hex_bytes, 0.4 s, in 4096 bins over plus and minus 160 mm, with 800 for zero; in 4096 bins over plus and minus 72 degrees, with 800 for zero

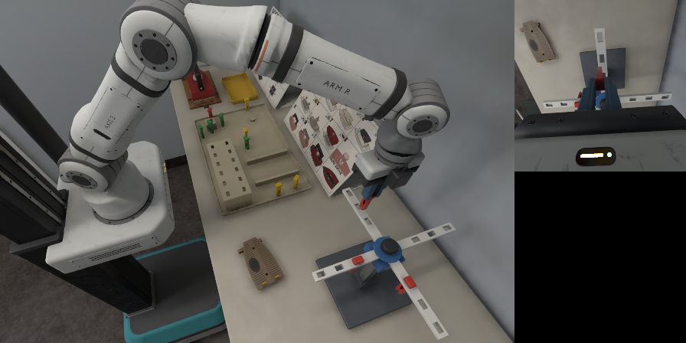R 225 495 330, -1 100 1, 95 1 31, 13. Base. Camera 811, -3 78 62, 100 4 0

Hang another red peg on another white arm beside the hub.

72682A8888047FD7F5FFF800800800
